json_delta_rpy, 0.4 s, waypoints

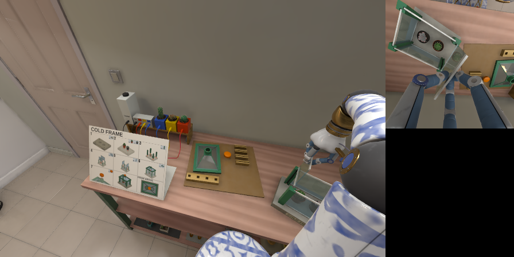R 466 -178 277, 0 3 -100, 39 92 3, 0, tips 0 -10 145, 4 4 145, -6 4 145. Base. Camera 22 172 723, 74 19 -64, 25 -97 0

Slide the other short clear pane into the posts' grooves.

{"arm": {"position": {"x": -0.9, "y": 0.0, "z": -7.9}, "rotation": {"roll": -0.9, "pitch": 0.5, "yaw": 1.5}, "grip": 0.24, "thumb": {"thumb_x": 0.0, "thumb_y": 26.3, "thumb_z": -18.2}, "index": {"index_x": -30.1, "index_y": -18.8, "index_z": -30.1}, "middle": {"middle_x": 30.4, "middle_y": -17.5, "middle_z": -28.3}}, "base": {"forward": 0.0, "left": -0.1, "turn_left": 0.0}}
